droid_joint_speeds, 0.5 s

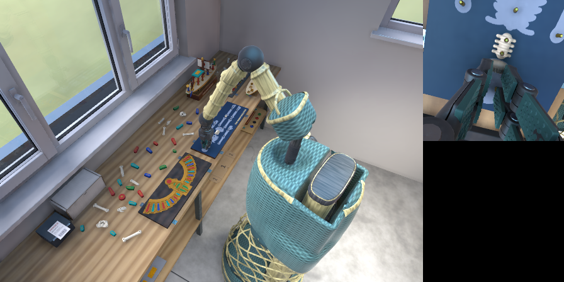R joints 143 -5 13 121 -15 -22 104, 611 -101 34, 2 -3 -100, -98 -22 -1, 14. Torso joints 523. Base. Camera -178 785 1348, 44 -52 -73, -76 -65 1

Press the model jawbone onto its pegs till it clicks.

[0.16, 0.08, 0.07, -0.04, -0.03, -0.22, -0.05, 0.88, 0.000, 0.000, 0.000, 0.000]
